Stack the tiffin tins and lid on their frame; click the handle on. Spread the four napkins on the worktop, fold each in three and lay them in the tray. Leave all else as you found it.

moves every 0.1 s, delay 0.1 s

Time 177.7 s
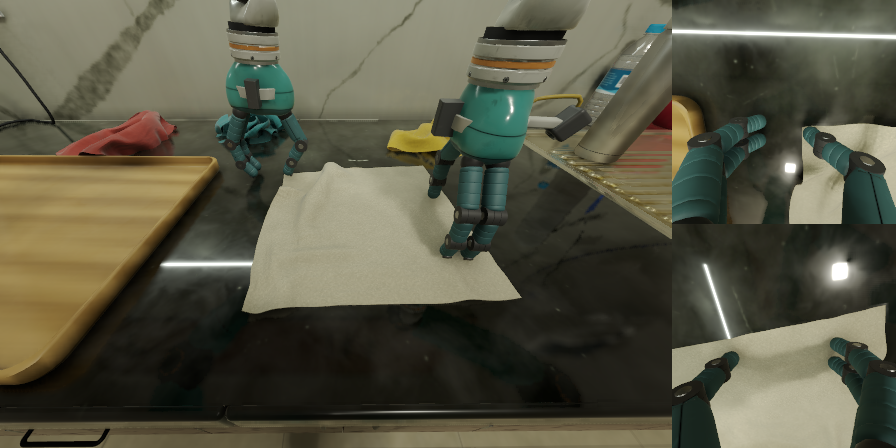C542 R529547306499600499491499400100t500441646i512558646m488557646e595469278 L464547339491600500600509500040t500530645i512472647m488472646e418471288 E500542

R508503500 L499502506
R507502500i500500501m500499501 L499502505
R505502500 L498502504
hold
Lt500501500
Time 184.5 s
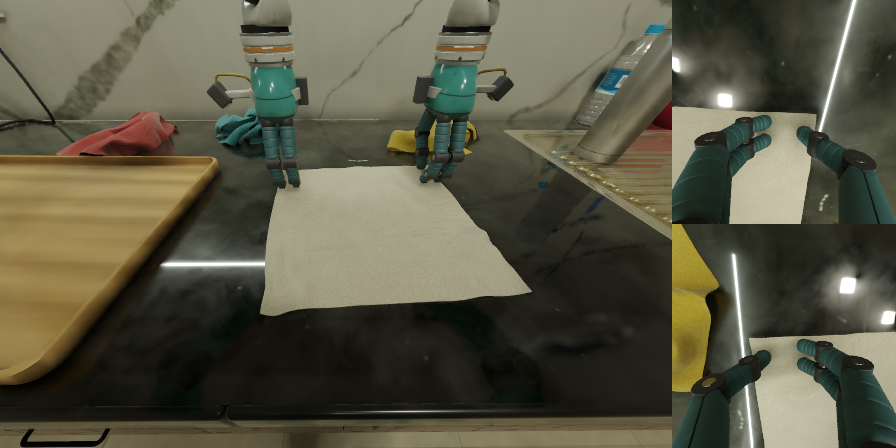C542 R532547338501600498509498400028t500477645i512522647m488522647e580472285 L473548334500600498491502600027t500522645i512478647m488479646e418473287 E500542

hold
Lt500501500i500499500
Lt500501501
hold
L500503500t500502501
Lt500502501
Rt500499501 Li500499501
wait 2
R500503499t500504500i500495500m500495500 Lt500496500i500504500m500504500
R500503498t500505500 L500503499i500505500
R500503497i500495500m500495500 L500503497m500504500
R501503496t500505500i500495500m500495500 L500503496t500495500i500505500m500504500
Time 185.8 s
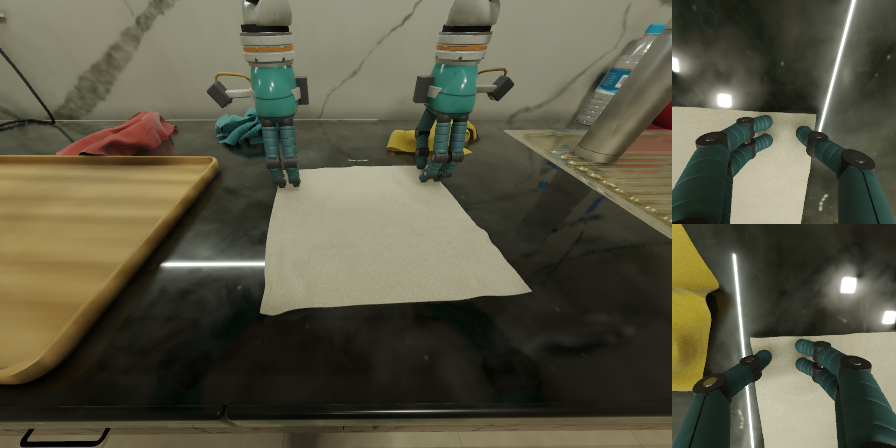C542 R532547338500600498508498400024t500478646i512519647m488519647e581472285 L473548335500600498491502600024t500522645i512481646m488481646e418473288 E500542

R501503495t500505500i500495500m500495500 L500502496i500504500m500504500
R501503496t500505500i500495500m500495500 L500503496t500495500i500504500m500504500
R501504496t500506500i500495500m500495500 L500503496t500495500i500504500m500504500
R501504496t500506500i500495500m500495500 L501503496t500495500i500505500m500504500
R502504495t500506500i500495500m500495500 L501503496t500495500m500504500
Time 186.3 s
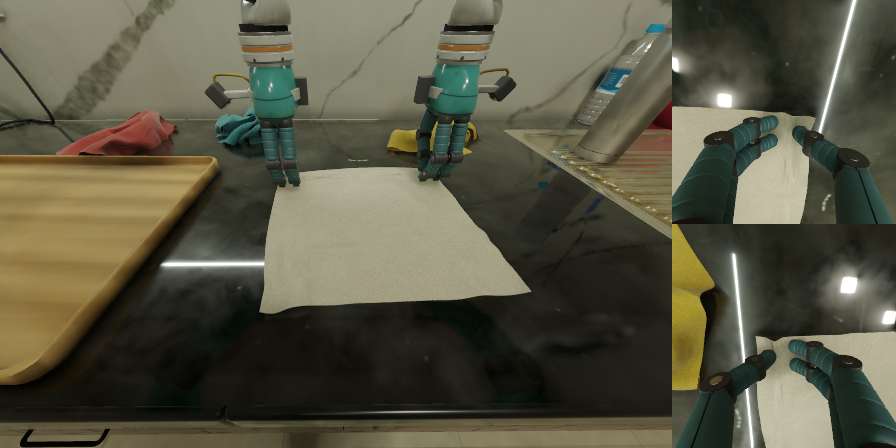C542 R532547337500600499509499400012t500483646i512512647m488513647e582472284 L473548333500600498492502600014t500517646i512486646m488486646e417473287 E500542

R502504495t500507499i500495500m500495500 L500504496t500494500i500505500m500504500
R501504495t500507499i500495500m500495500 L500504496t500494500i500505500m500504500
R501504495t500506500i500495500m500495500 L500504495t500494499i500505500m500504500
R501504496t500505500i500495500m500495500 L500504495t500494499i500505500m500504500
R501504496t500506500i500495500m500495500 L500504496t500494500i500505500m500505500
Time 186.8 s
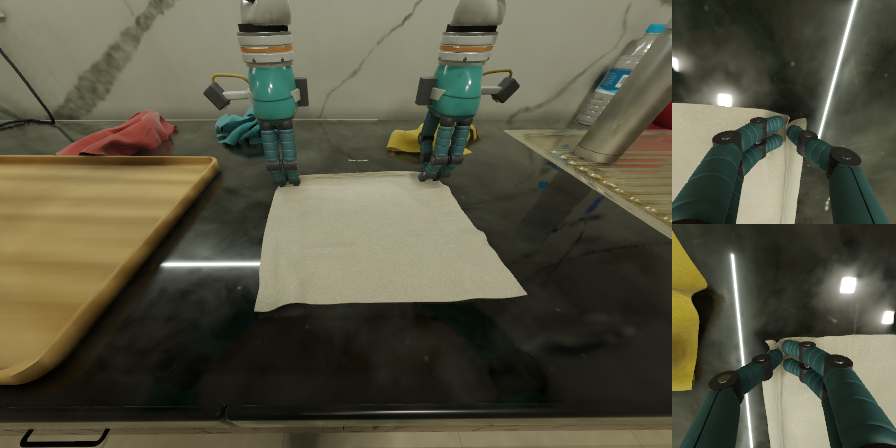C542 R532547335500600499509499400000t500490646i512506647m488506647e583472284 L473548332500600499491501600003t500512646i512492647m488491646e416473287 E500542

R501505496t500507499 L500504497i500505500m500505500
Rt500503498i500497499m500498499 L500504497t500499500i500505500m500506500
Rt500512495i500490496m500492497 Lt500496498i500503499m500502499
R501505497t500520490i500484492m500486493 Lt500487494i500509496m500508496
R501504498t500525486i500481490m500483491 Lt500479490i500514493m500513493
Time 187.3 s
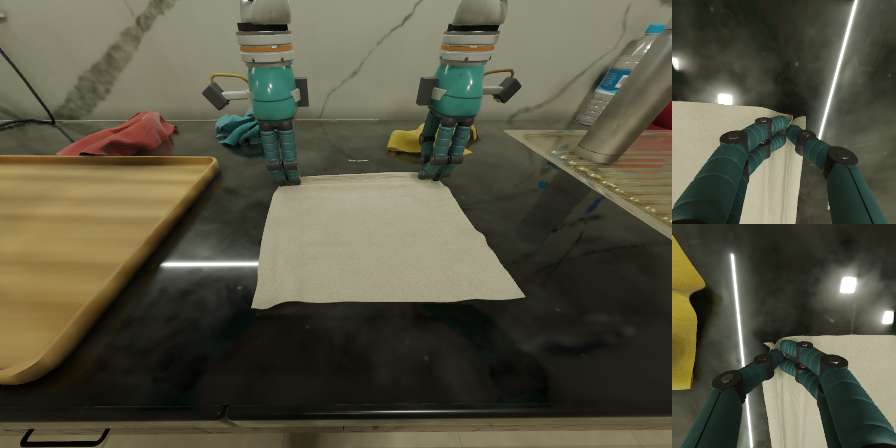C542 R532547334500600499509499400000t500491647i512504648m488502647e583472284 L473547331500600499492501600000t500511647i512496648m488495648e416472287 E500542

Lt500474487i500518491m500517491
Lm500517491
Lt500477487i500517491
Rt500521488
hold
R502502499500500500500 L499502498500500500500
R502499497501501500500 L499499497501500500500
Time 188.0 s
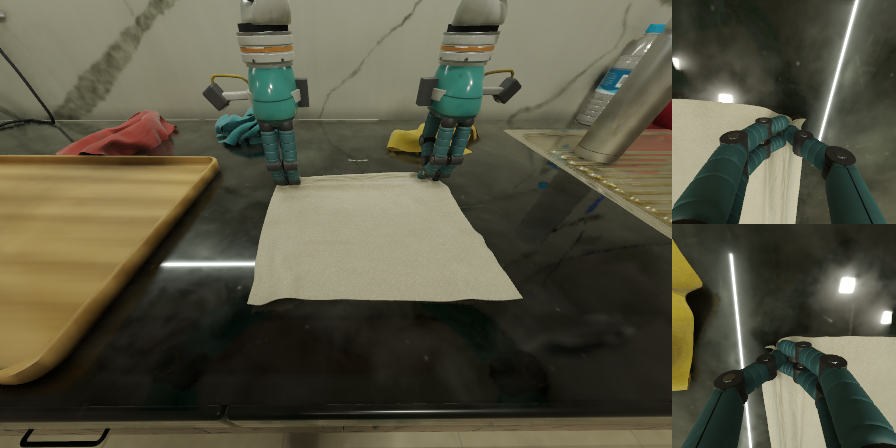C542 R532547334500600498509498400000t500495645i512502647m488499646e583472284 L473548331500600498492502600000t500507646i512497647m488496647e416472287 E500542

R501494496503502500500 L499495496503501500500
R501490495505502500500 L500490494505502501500
R501487492506502501500 L500487492506502501500t500482490
R501486490507501501500 L500486490507501500500
R502487488508501500500 L500488489508501500500
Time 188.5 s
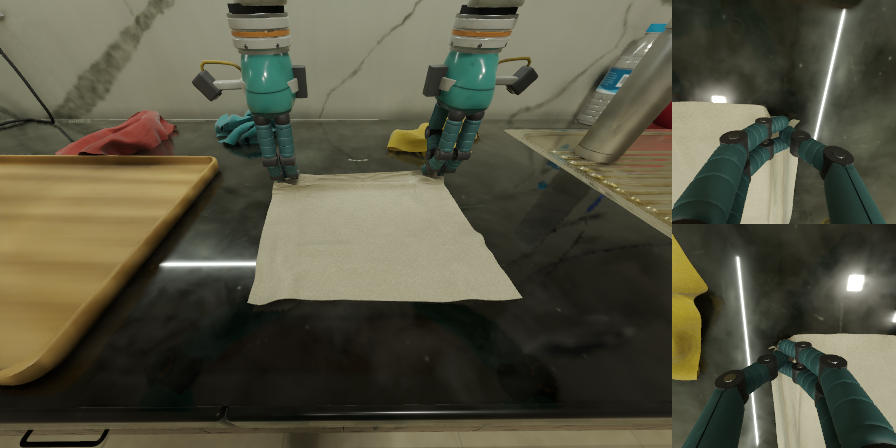C542 R532542331499600505506505400000t500496645i512502647m488498645e589469282 L473543328499600506494494600000t500503644i512497647m488500645e412469286 E500542

R501489487509501500500 L500489488509500501500
R501491487509500501500 L500491487509500501500
R501493486508500501500 L500494487508500501500
R501498485508500500500 L500498486508500500500
R501503484509500500500 L500502485509500500500
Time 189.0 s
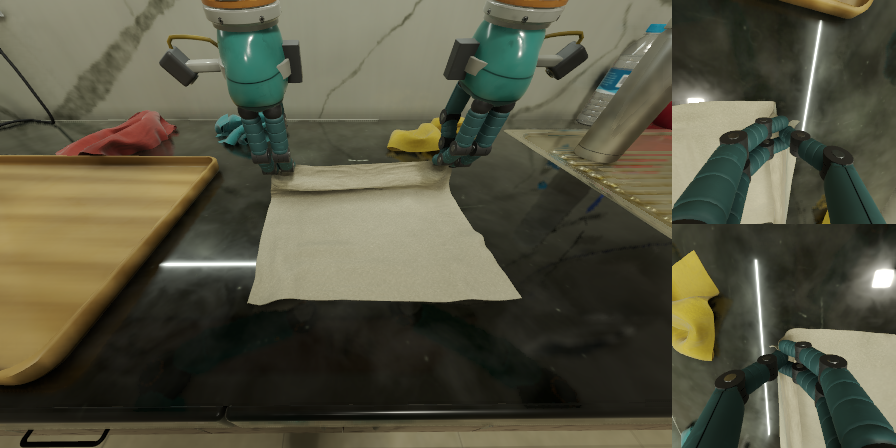C542 R533536325498597522505522403000t500496645i512502647m488498645e598464276 L474537322498597522495478597000t500503644i512497647m488500645e406464284 E500542

R502507483509500500500 L500507484508500501500
R502510483508500500500 L501510484508500501500
R501511485507500501500 L501511486507500500500
R500512487505500501500 L500512488505500500500
R500511490504500500500 L500511491503500500500
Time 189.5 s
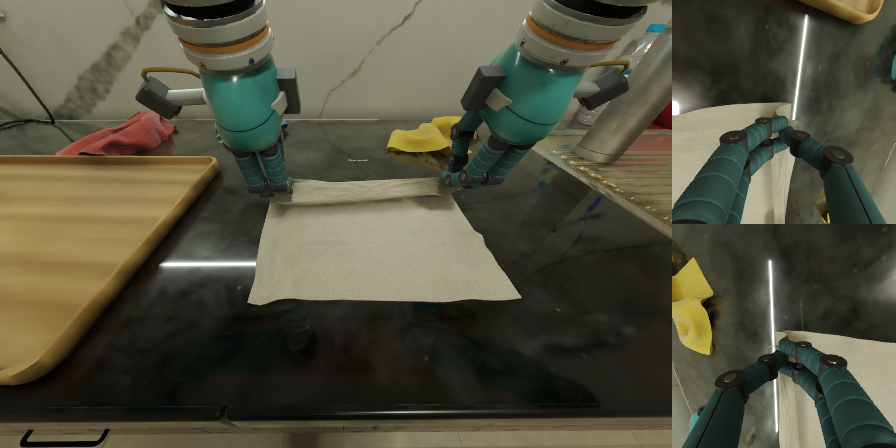C542 R533539316498593538505538408000t500496645i512502647m488498645e604467272 L474540314498593538495462592000t500503644i512497647m488500645e403466283 E500542

R501510493 L500510493502500500500
R501507496501500500500 L500507496
hold
hold
hold
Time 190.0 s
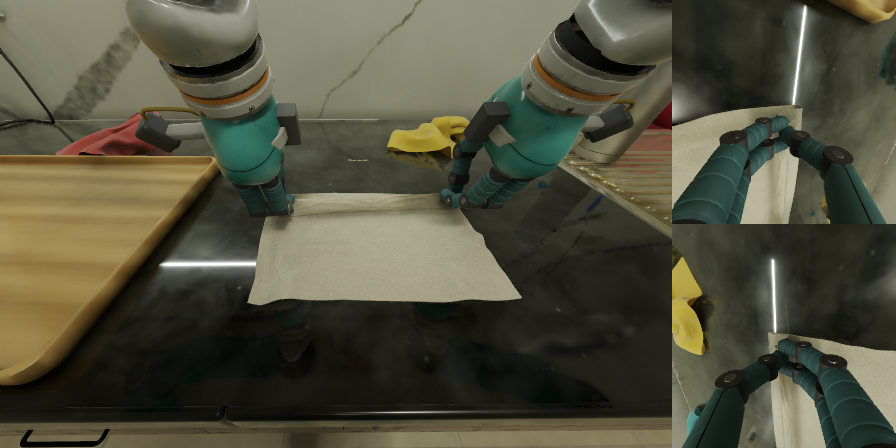C542 R534543313498591542505542409000t500496645i512502647m488498645e605470271 L474544311498591541495458591000t500503644i512497647m488500645e404469283 E500542

R500499500501501500500 L500499500501500500500
R500497501502501500500 L500498500503499500500e502496501
R500495501504500500500 L499495500504499501500
R500494501505500500500 L500493500505500501500
R500494502505500500500 L500493501506500500500
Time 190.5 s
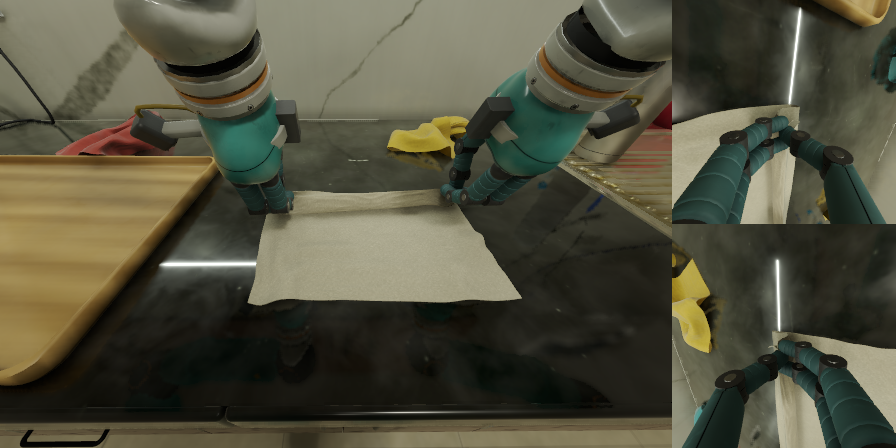C542 R533541313498589546505546411000t500496645i512502647m488498645e605470271 L474542311497589546495454589000t500503644i512497647m488500645e404468284 E500542

R500493502505500501500 L500494501506500500500
R500494501504500501500 L499495501504500501500
R500496501503500500500 L500497500503500501500
L500498500
hold
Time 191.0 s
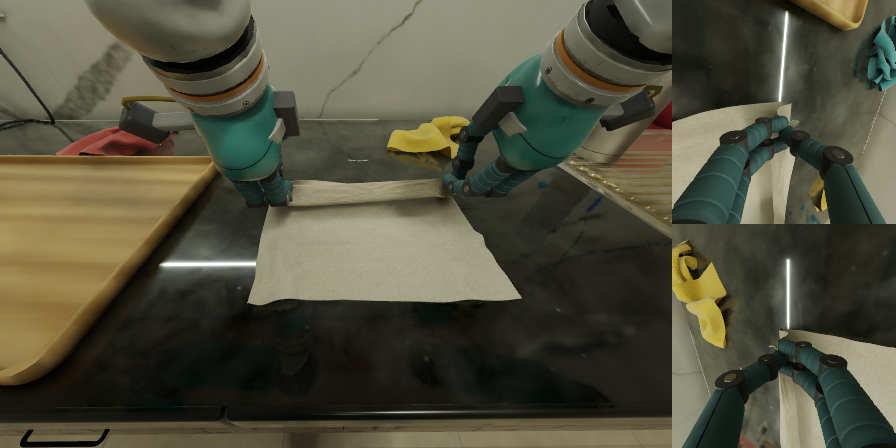C542 R533538314497585552504552415000t500496645i512502647m488498645e606469270 L474539312496585553495447585000t500503644i512497647m488500645e405467284 E500542

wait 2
Rt500516491i500485492m500490494 Lt500485491i500514492m500509495
Rt500502496i500499496m500503498 Lt500499497i500501496m500497499
Rt500486500i500514499m500518501 Lt500514501i500487499m500483501
Rt500481501i500519500m500522501 Lt500520502i500482500m500479502
Rt500478503i500520501m500521502 Lt500519503i500482502
Rt500489501i500512501m500511501 Lt500510501i500490501
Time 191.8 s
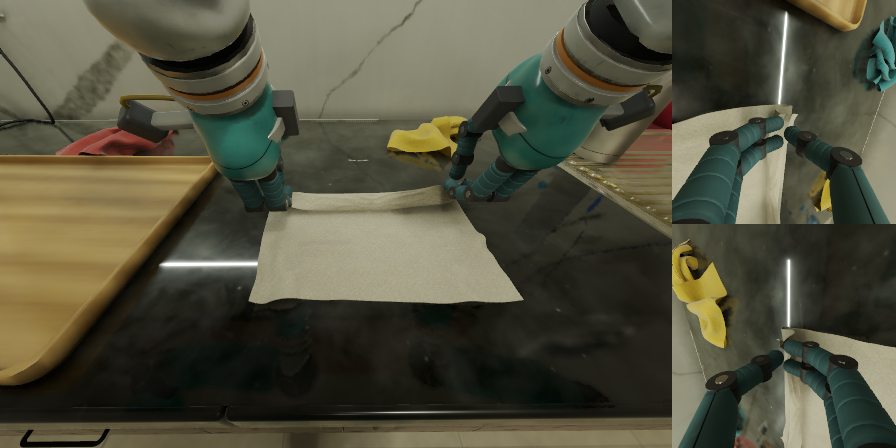C542 R533538314497585552504552415008t500487644i512512646m488511646e606469270 L474539312496585553495447585008t500513644i512488646m488488646e405467284 E500542

Rt500497500i500504500 Lm500496500
hold
Rt500501500
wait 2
R500500500499500500500t500492500i500508500m500509500 L500500501498500499500t500508500i500492500m500492500
R500500501497500500500 L500500502497500499500t500509500m500491500
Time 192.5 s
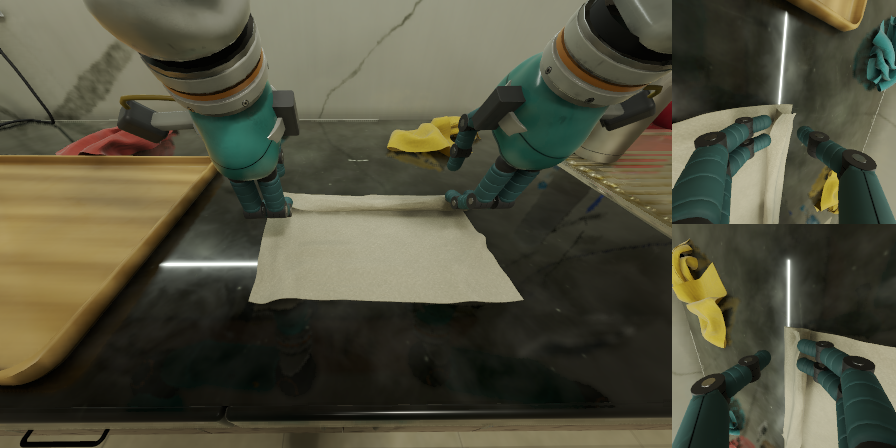C542 R533538314497585552504552415028t500477645i512523646m488521647e606469270 L474539312496585553495447585028t500523645i512478647m488478647e405467284 E500542

R500500502495501500500t500493500 L500500503495500500500i500493500
R500500502493501500500 L500500503493500500500t500503500
R500500502491500499500 L500500505491500500500
R500500502489499499500 L500500506489501499500
R500500503489500500500e494491505 L500499506489501499500
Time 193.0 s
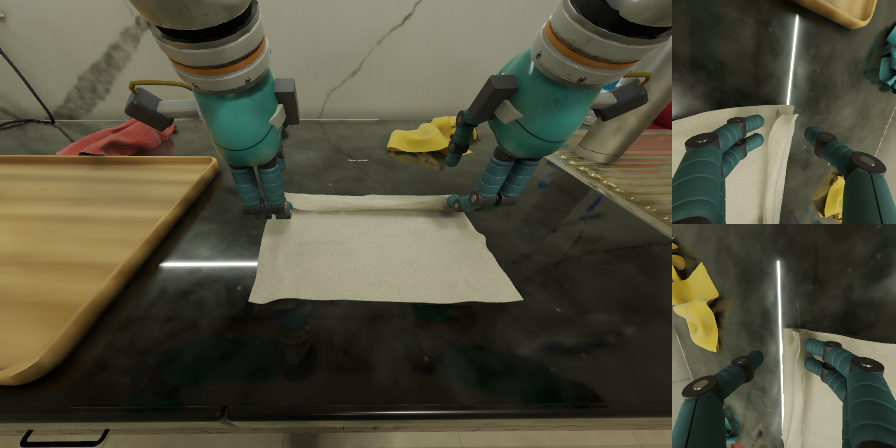C542 R534538315498590543504543410045t500469645i512530646m488530647e605467271 L474540313497590543495457590045t500531645i512470647m488469647e404466284 E500542

R500500503489500500500 L500499506489500499500
R500500503488500499500 L501499506489500499500
R500500503488500499500 L501500506488500499500
R500500503489500500500 L501500507488500499500
R500501502489500500500 L500500506489501499500
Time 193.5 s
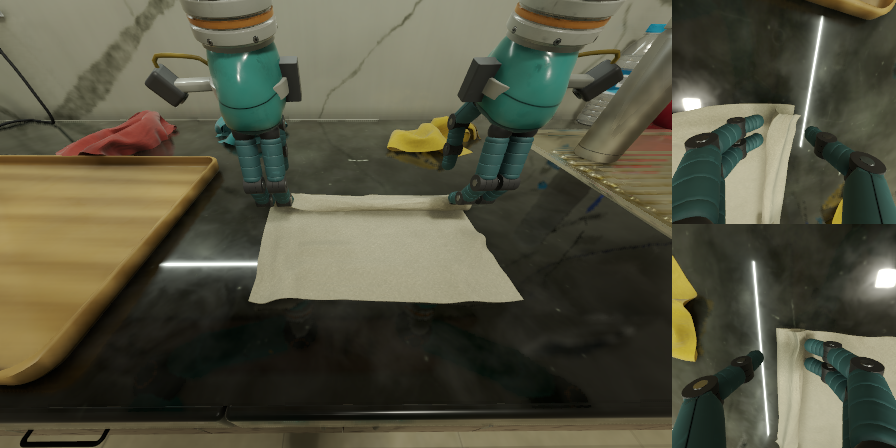C542 R533539316499597524505524403045t500469645i512531646m488530647e601464275 L474539316499597524495475597045t500531645i512470647m488469647e404465284 E500542

R500503502489500499500 L500502504489501500500
R499505501489500499500 L500505503489500500500
R500507501489500500500 L500507502489500499500
R500508500489500500500 L500508501489500499500
R500508500490500499500 L500508500491500500500
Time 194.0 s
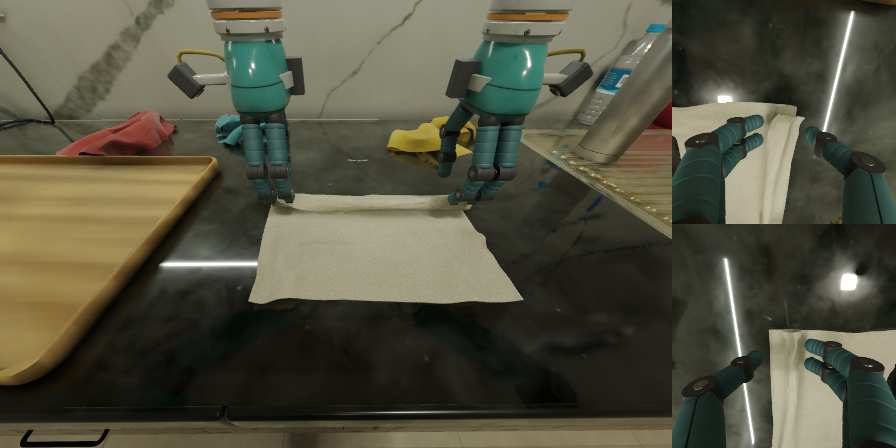C542 R533541316500600501505501400045t500469645i512531646m488530647e596466278 L474541318501600500495500600045t500531645i512470647m488469647e408468285 E500542

R500507500492500499500 L499507500492500500500
R500505500495500500500 L500505501494500500500
R500503499496500500500 L500504500496500500500
hold
R500501500
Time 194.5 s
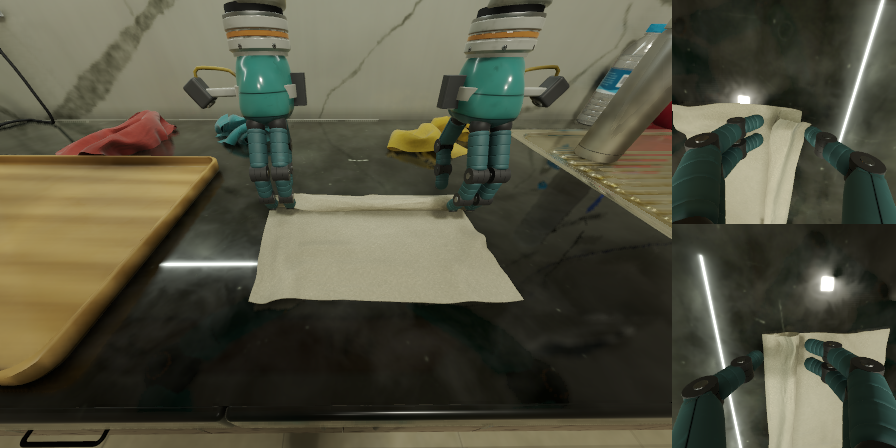C542 R533544316500599487505487401045t500469645i512531646m488530647e591469280 L474545317501599486495514599045t500531645i512470647m488469647e412471286 E500542

hold
hold
R500500498 L501500498
R500500495 L501500495
R500500492 L500500492
R500500490 L500500490
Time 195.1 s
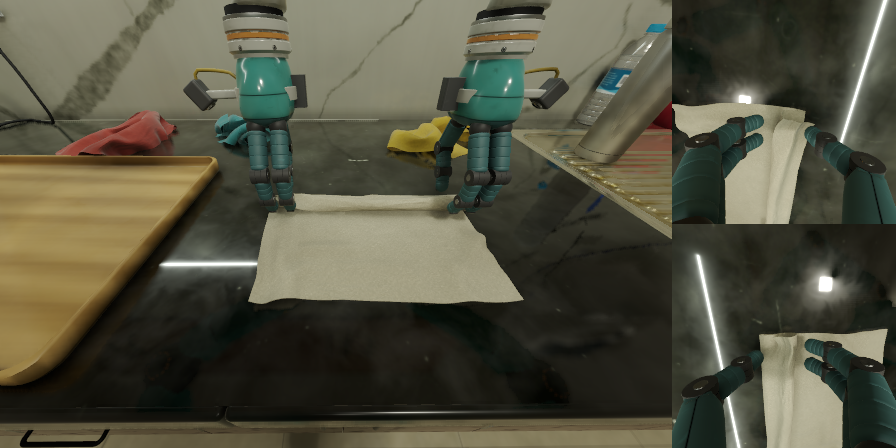C542 R533544315500599486505486401045t500469645i512531646m488530647e592469280 L474545316501599486495514599045t500531645i512470647m488469647e411471286 E500542

R501500488 L500499487
R501500486 L501500485
R501500485 L501500483
R501500484 L500500483
R501500484e505496497 L500500484
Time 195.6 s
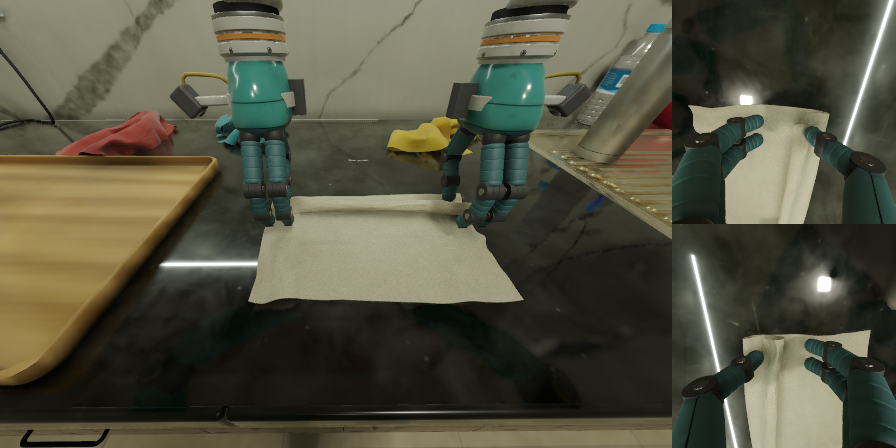C542 R534544309501599487505487401045t500469645i512531646m488530647e595469278 L475545310501599486495514599045t500531645i512470647m488469647e408471285 E500542

R500501485 L501501484
R501500485 L501501484e497496499
R501500484 L500500484
R501500485 L500499485
R501501485 L501501484
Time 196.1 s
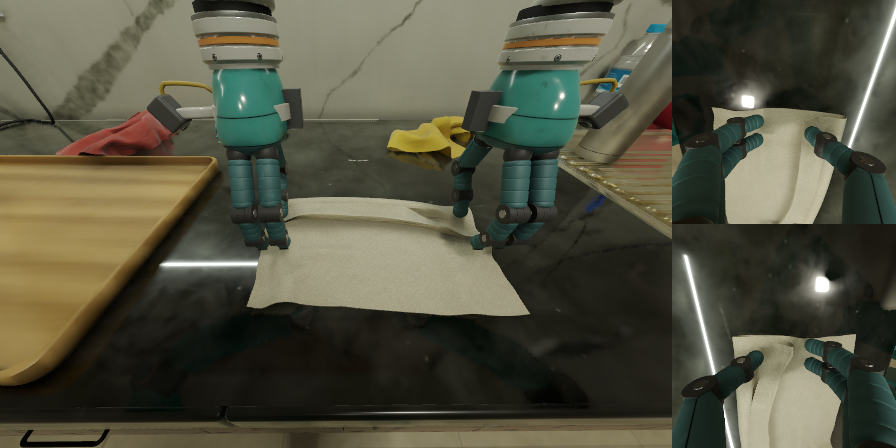C542 R534544300501599487505487401045t500469645i512531646m488530647e599467276 L475545301501599487495513599045t500531645i512470647m488469647e406469284 E500542

R501501485 L501501484
R500501485 L501500484
R500500487 L500500486
R501500489 L500500489
R501500492 L500500492
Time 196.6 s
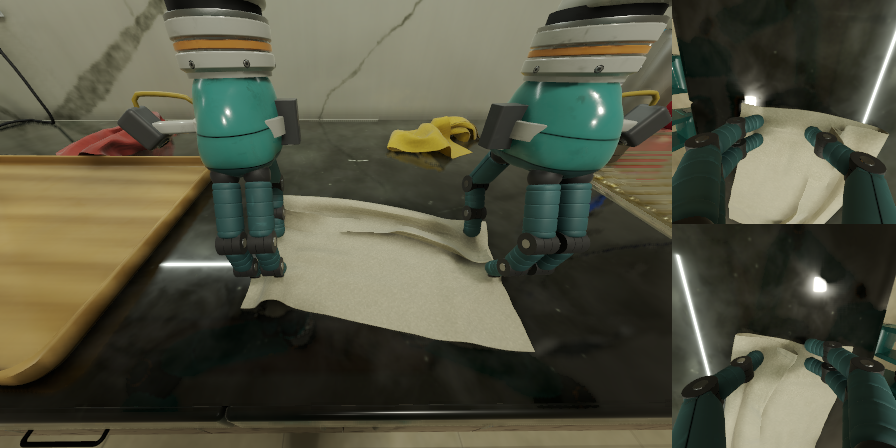C542 R534544291501599487505487401045t500469645i512531646m488530647e602467274 L476545291501599487495514599045t500531645i512470647m488469647e404470283 E500542

R500500495 L500500494
hold
R500500499
hold
hold
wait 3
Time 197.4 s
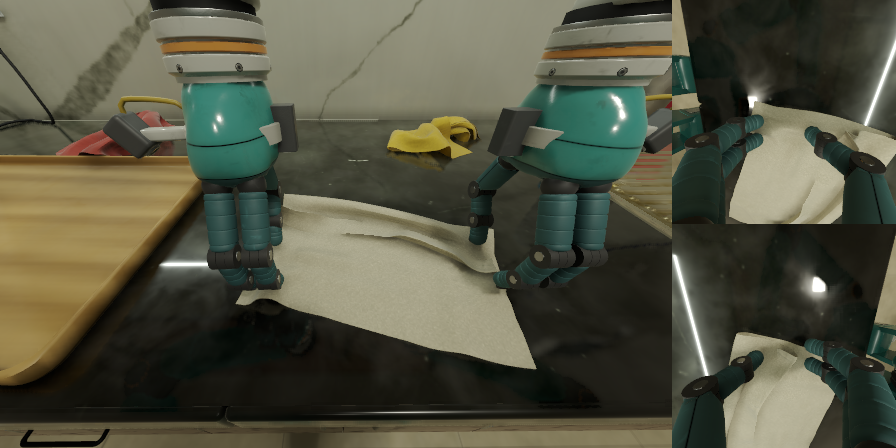C542 R535544288501599486505486401045t500469645i512531646m488530647e603467273 L476545289501599486495514599045t500531645i512470647m488469647e403470283 E500542

R500499500 L501499499
hold
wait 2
R500495500 L500496500
R500490500 L499491500
R501485501 L499485501
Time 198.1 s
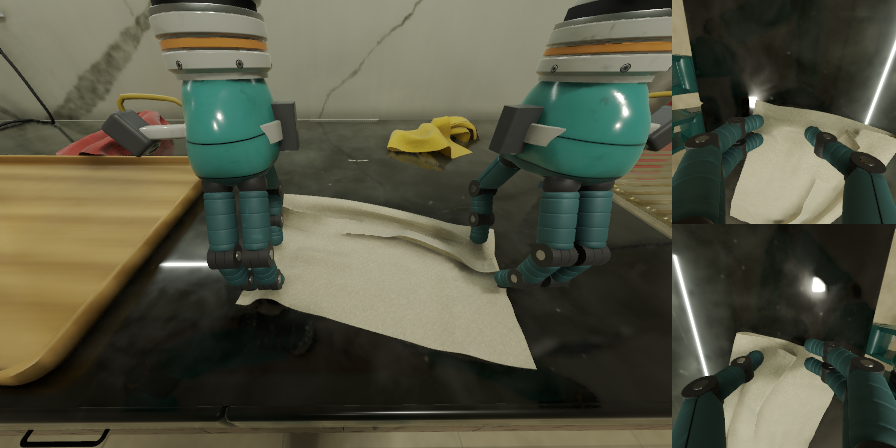C542 R535543288501599486505486401045t500469645i512531646m488530647e603467273 L476544289501599486495514599045t500531645i512470647m488469647e403469283 E500542

R503482502501502500500 L497483502501501501500
R508482505502505499500 L492482506502503501500
R514483508504507499500 L486482511504504500500
R517485511505509500500 L482484514505505500500
R518486511506509500500 L480485515506506500500
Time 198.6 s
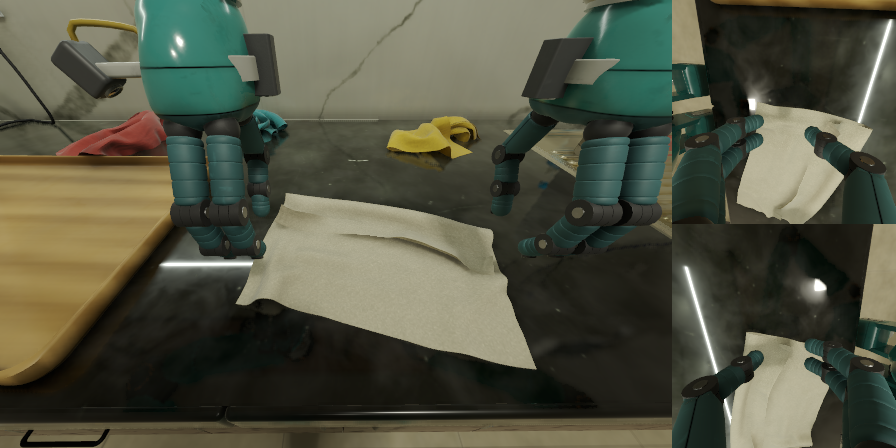C542 R538534291501599490498490401045t500469645i512531646m488530647e606461270 L472535291500599490498510599045t500531645i512470647m488469647e400463282 E500542

R516488510505508500500 L482487514506506500500
R513491509504507499500 L485490511504505500500
R510494507503505499500 L489493508503503500500
R508495504502503500500 L493495506502502500500
R504497502501502500500 L497497503
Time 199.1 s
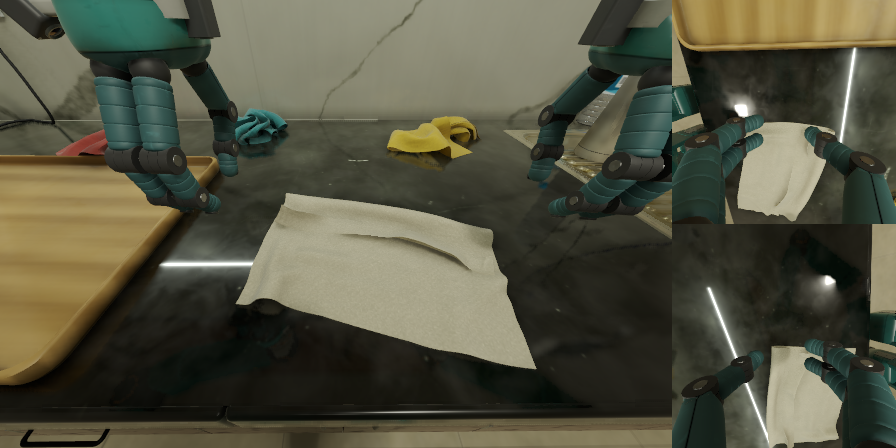C542 R546528296500600498484499401045t500469645i512531646m488530647e612457264 L463528298500600499508501600045t500531645i512470647m488469647e393459278 E500542

L499499501501500501500
hold
L500500500500500500500
Rt500504500i500496500m500496500 Lt500496500i500505500m500504500
R497501496t500505500i500495500m500495500e499497501 L502502498t500495500m500505500
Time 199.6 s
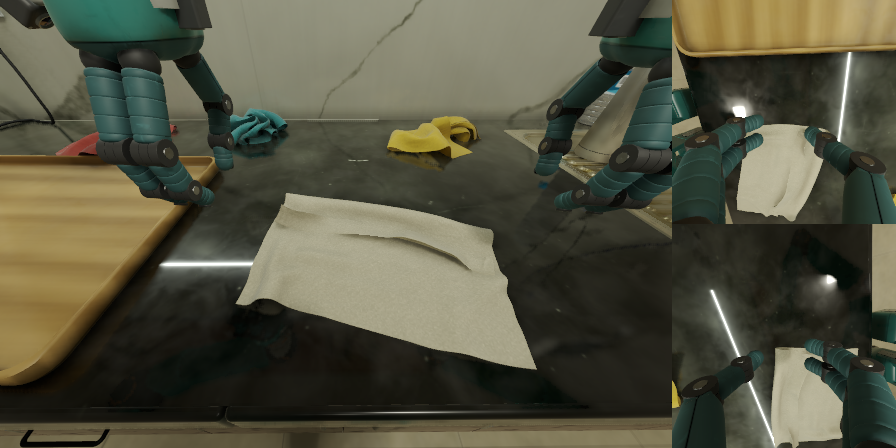C542 R547528297500600499483499402045t500469645i512530646m488530647e613457263 L462528299499600500509500600045t500531645i512470647m488469647e392458277 E500542

R493503492m500495500 L505505495500501500500t500495500i500505500m500505500
R490506488t500505500i500495500m500495500 L508507492500503500500t500495500i500505500m500505500
R487508484500501500500t500501500i500499500m500499500 L510508489499503500500t500499500i500501500m500501500
R482510479t500506499i500496499m500496499 L513511486499503500500t500494499i500505499m500505499
R479511475500501501500t500502500i500497500m500498500 L515514484499504500500t500498500i500502500m500503500
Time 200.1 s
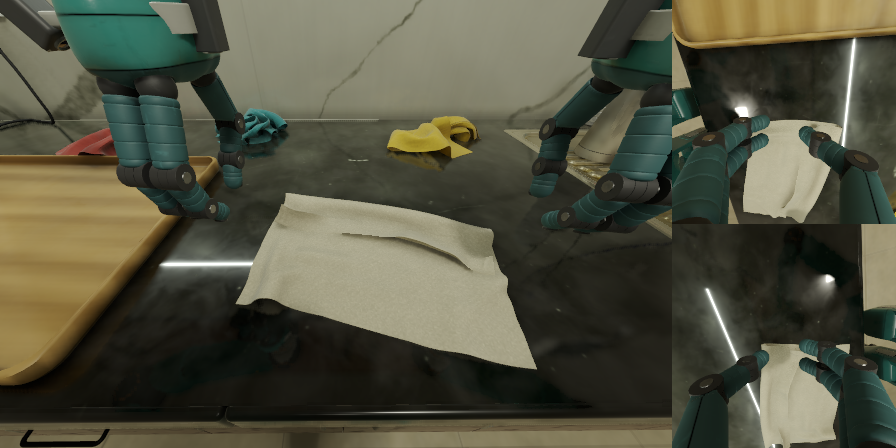C542 R542530290501600499482500402033t500475645i512525646m488524647e611457265 L466531295499600499512501599032t500525645i512476647m488475647e394460279 E500542

R478511474t500507498i500495499m500495499 L516514484499505500500t500492498i500506499m500506499
R479512475499501500500t500500501i500499501m500499501 L516514484500504499500t500501500i500500501m500501500
R480514476499502500500t500499501 L513516487500503499500i500499500
R483516479 L509519491499503500500t500503501e510509504
R489518487 L505519495
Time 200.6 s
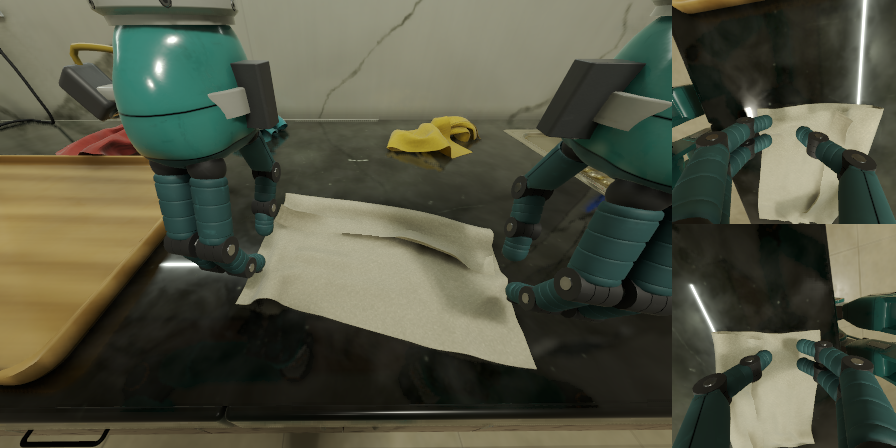C542 R531537276500600499479499402027t500478645i512522647m488522647e604463272 L474539287500600498520502598026t500522645i512479647m488479646e401465282 E500542

R496520495 L502517499
R499518498 L500514500
R500513500 L500510500
R500507500
L500501500
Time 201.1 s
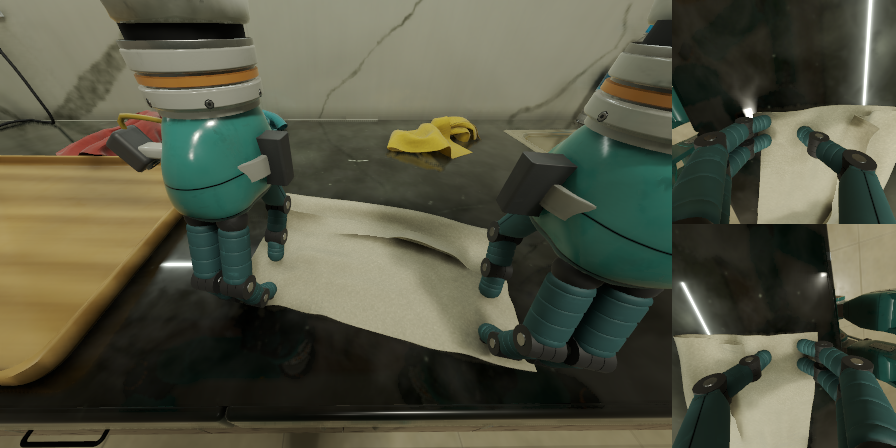C542 R529546274500600498479499402028t500477646i512522647m488522647e601470274 L475547286500600498521502598027t500523645i512478646m488479646e403470283 E500542

L500500500
hold
hold
R500501500 L500501500
R500502500 L500502500
R500503500m500501500 L500503500
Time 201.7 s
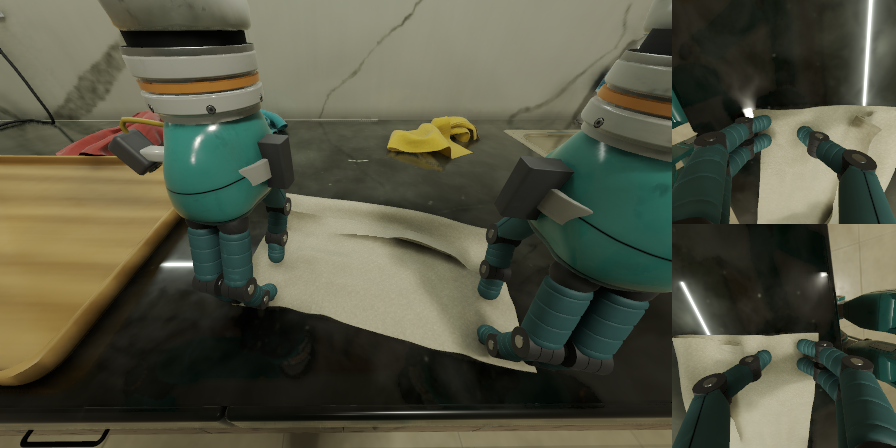C542 R529547274500600498479498402027t500477646i512522647m488521647e601471274 L475548286500600498521502598027t500523645i512478646m488479646e403471283 E500542

L500504500
Rm500501500 L500503500500500500500
Ri500501500 Lt500501501
R500503501t500499500
Rm500501500
Lt500502501
Rm500501500 Li500500501
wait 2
Rt500504500i500496500m500497500 Lt500496500i500505500m500504500
R501502502 L500503502
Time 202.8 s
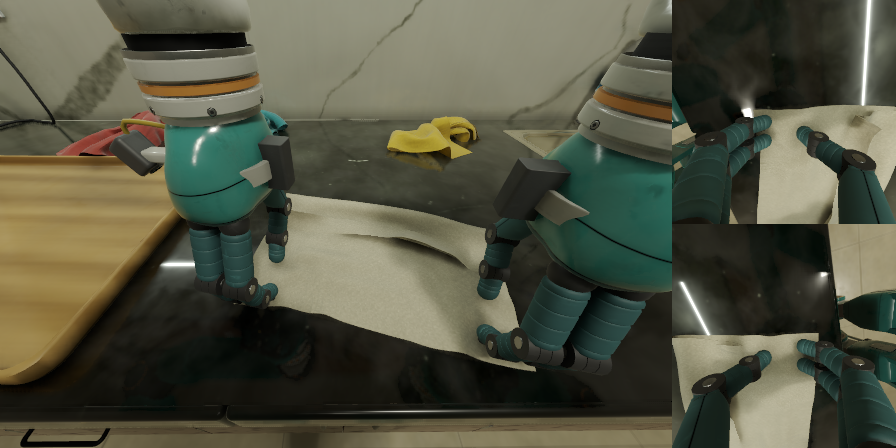C542 R529547274500600498479498402027t500478645i512522646m488522646e601471274 L475548286500600499521501598027t500522645i512479647m488479646e403471283 E500542

R501502503t500504500m500496500 L500502503t500495500i500505500
R501502503t500504500i500496500m500496500 L500502502t500496500i500504500m500504500
R501502503t500504501i500496501 L500502502t500496500i500504500m500504500
Rt500504501m500497501 L500502503t500496500i500504500
R501503502t500504500i500496500m500497500 L501502503i500504500m500504500
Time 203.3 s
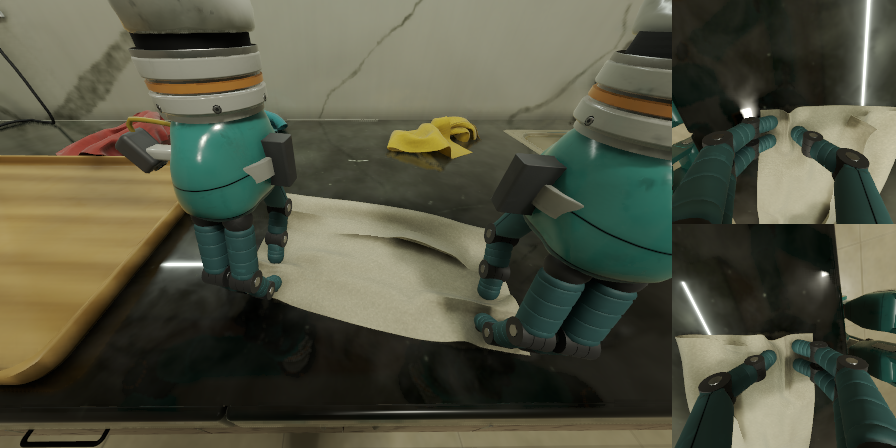C542 R529547276500600499479499402016t500484645i512516646m488517646e602471274 L476548288500600499521501598013t500516645i512486646m488485646e403471283 E500542

R501503503t500506500i500495500m500496501 L501503503t500497501i500504501m500504501
R501503503t500506500i500495500m500495500 Lt500497501i500504501
R501503502t500505500i500496500 L500503502t500497501i500504501m500504501
R501503502t500505500i500495500m500495500 L500503503t500496500i500505500m500505500
R501503502t500505500i500495500m500496500 L500503503t500496500i500505500m500506500
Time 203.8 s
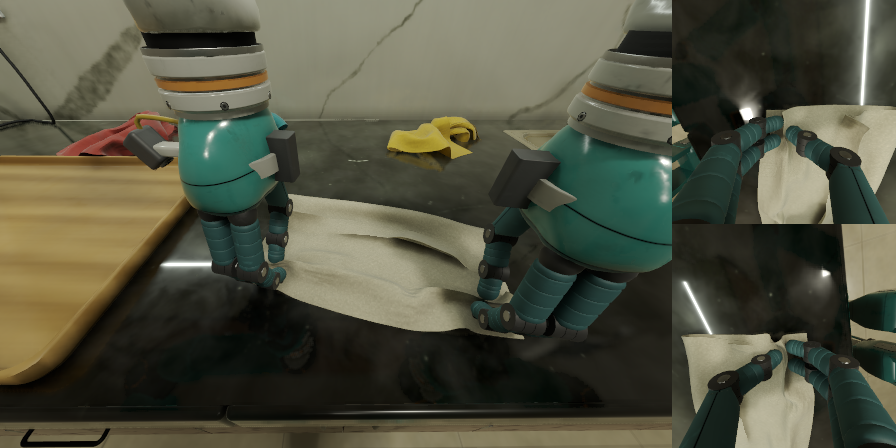C542 R529547277500600499479499402003t500490646i512510646m488511646e602471273 L476548289500600498521502598002t500510645i512492647m488490647e404471283 E500542

R501502502t500505500m500496500 L500503503t500496500i500505500m500505500
R501503502t500505500i500495500m500495500 L500503503t500496500i500505500m500505500
Ri500494500m500495500 L500503503t500495500i500501500m500506500
R501503501t500501499i500499499m500494499 L500503502t500496498i500504498m500504498
Rt500504498i500497499m500497499 Lt500487494i500511495m500511495
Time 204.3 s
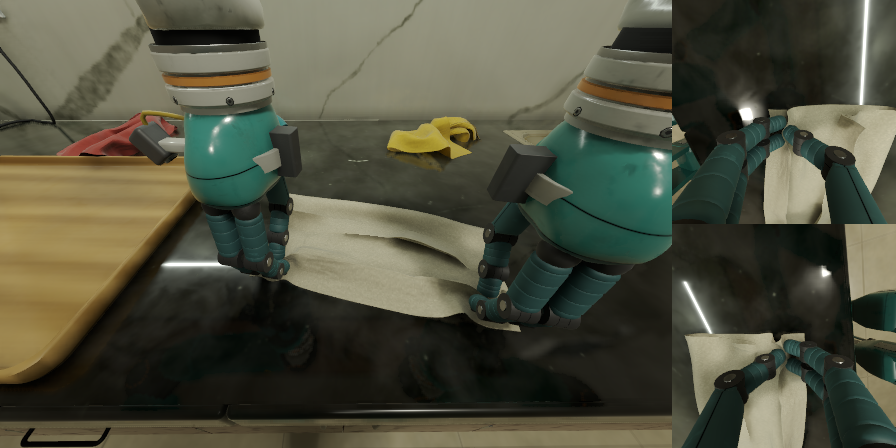C542 R529546278500600499479499402000t500493647i512507648m488508648e602470273 L476547290500600498521502598000t500507646i512494648m488494648e404471284 E500542

R501503502t500512494i500491496m500491496 L500503501t500480488i500518491m500517491
Rt500520490i500485493m500486493 Lt500478487i500519490m500519490
Rt500524486i500481491m500482491 Li500518491
Rt500523487m500484492 Lt500479488m500518491
R500501500
hold
R500499501 L499499501
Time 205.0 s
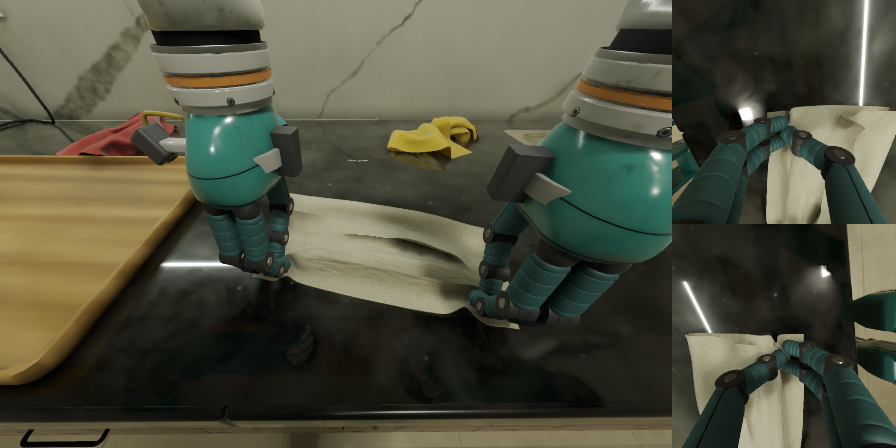C542 R529547278500600499479499402000t500496645i512506647m488505646e602470273 L476548290500600498521502598000t500506645i512496646m488496647e404471283 E500542

R500494504 L499494503
R500486508501499500500 L499488505500499500500
R499480511 L498482507501498500500
R499475514500499500500 L498476509
R498470517500498500500 L498471511500498500500
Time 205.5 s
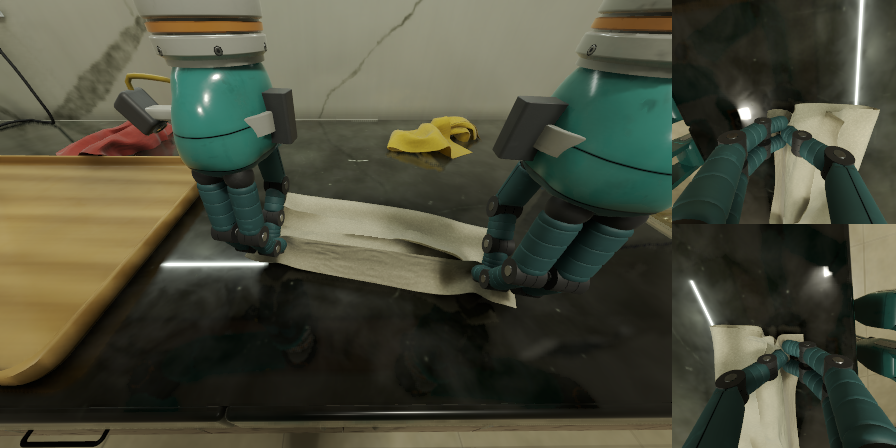C542 R529540282500600500480500402000t500496645i512506647m488505646e602467273 L475541293500600499519501598000t500505645i512496647m488496647e403468283 E500542

R497467520500497500500 L497468514500498500500
R497467522500497500500 L495468516500498500500
R496468523500497500500 L495469517500497500500
R496469524 L495470518500497500500
R495470524500498500500 L494470519500497500500
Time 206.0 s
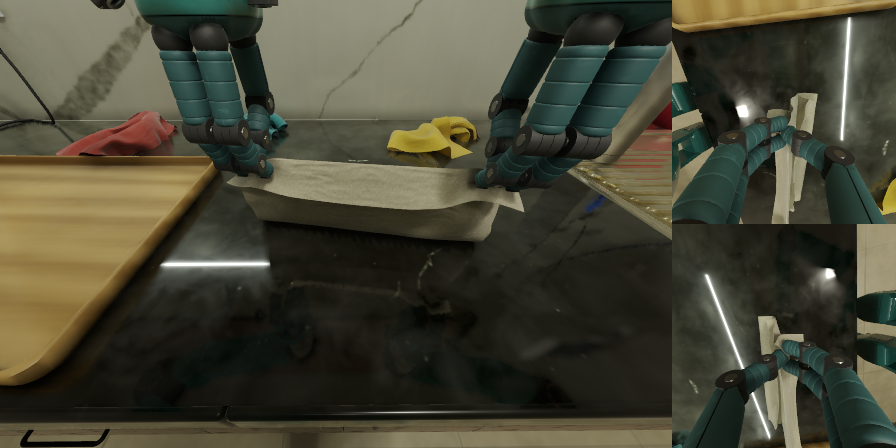C542 R528521294500600500486500401000t500496645i512506647m488505646e600457275 L473523301500600500515500599000t500505645i512496647m488496647e401458282 E500542

R495470524500497500500 L494470519500497500500
R495469524500497500500 L494470519500497500500
R495469524500497500500e487484505 L494470518500497501500
R495471525501497499500 L494471519501497501500
R495473527501497499500 L494473521501498500500
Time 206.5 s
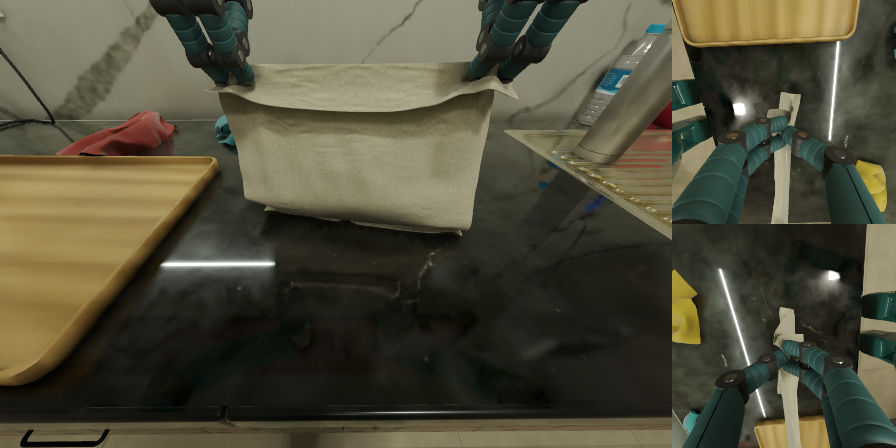C542 R525504307500600500491500400000t500496645i512506647m488505646e594449277 L470506312500600500509500600000t500505645i512496647m488496647e402450281 E500542

R496477529501497500500 L494476525501497500500
R496482533503497500500 L495480528502497500500
R496485536504497500500 L495484531504497500500
R496486536504497500500 L494485533504497500500
R496487534504498500500 L494487530503497500500
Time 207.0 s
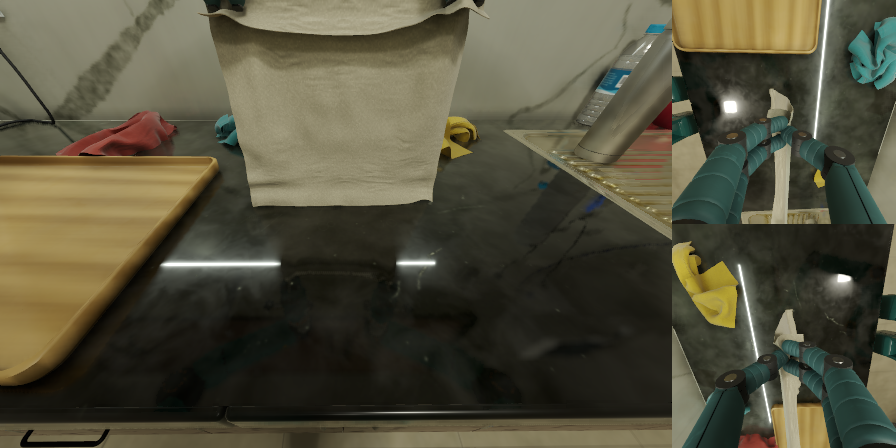C542 R522493325500600504497504400000t500496645i512506647m488505646e585445281 L467494327500600504504496600000t500505645i512496647m488496647e405445282 E500542

R497490529503498499500 L495489526503498500500
R498492522e485494504 L497492520503499500500
R498494516502499500500e489494502 L497494515503499500500
R499496510 L498497509
R500498505
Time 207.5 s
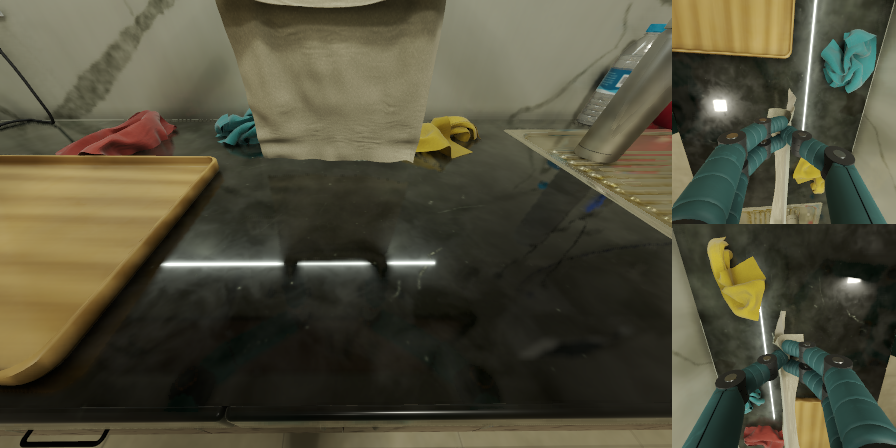C542 R520488338500600508500508400000t500496645i512506647m488505646e575442284 L464489339500600508500492600000t500505645i512496647m488496647e410443283 E500542

R501501501 L500501501500499500500
hold
hold
hold
hold
